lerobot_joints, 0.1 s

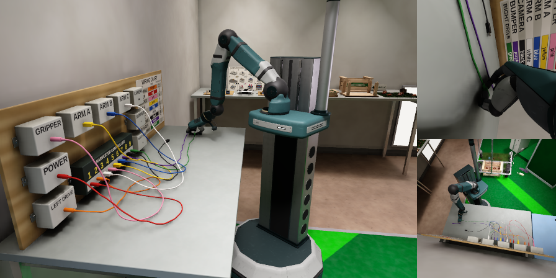R joints 75 42 134 -47 -44, 170 -466 0, -31 -45 -84, 75 -66 7, 1, tips 17 34 106, 18 56 108, 7 44 65. Torso joints 635. Base. Camera 1203 758 491, -65 -69 -31, -73 69 -1
{"j1.pos": 75.2, "j2.pos": 42.0, "j3.pos": 133.7, "j4.pos": -47.1, "j5.pos": -44.1, "grip.pos": 1, "thumb_x.pos": 16.5, "thumb_y.pos": 33.8, "thumb_z.pos": 106.4, "index_x.pos": 18.5, "index_y.pos": 56.4, "index_z.pos": 108.1, "middle_x.pos": 6.6, "middle_y.pos": 43.6, "middle_z.pos": 64.9, "t1.pos": 634.9, "forward.pos": 0.0, "left.pos": 0.0, "turn_left.pos": 0.0}

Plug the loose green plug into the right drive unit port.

{"j1.pos": 75.2, "j2.pos": 42.1, "j3.pos": 133.6, "j4.pos": -47.0, "j5.pos": -44.2, "grip.pos": 0, "thumb_x.pos": 17.7, "thumb_y.pos": 38.7, "thumb_z.pos": 104.1, "index_x.pos": 19.6, "index_y.pos": 49.5, "index_z.pos": 104.8, "middle_x.pos": 6.6, "middle_y.pos": 43.6, "middle_z.pos": 63.3, "t1.pos": 634.7, "forward.pos": 0.1, "left.pos": 0.0, "turn_left.pos": 0.0}
